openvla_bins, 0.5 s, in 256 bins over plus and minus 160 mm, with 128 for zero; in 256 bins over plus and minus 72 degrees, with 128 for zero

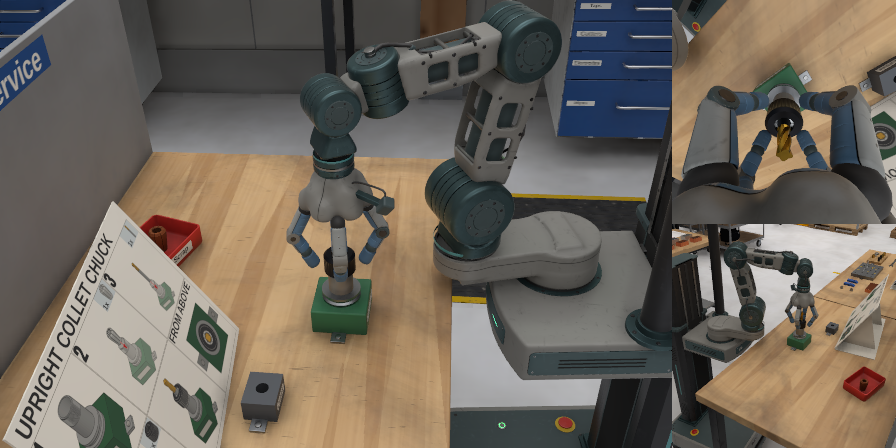R 5 50 1150, 5 82 57, -100 7 -1, 61, tips 0 -40 157, 40 0 157, 0 40 157, -40 0 157. Base. Camera 834, -5 -81 -58

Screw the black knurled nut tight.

128 128 128 124 46 70 97 128 128 128 128 128 128 128 128 128 128 128 128 128 128 128
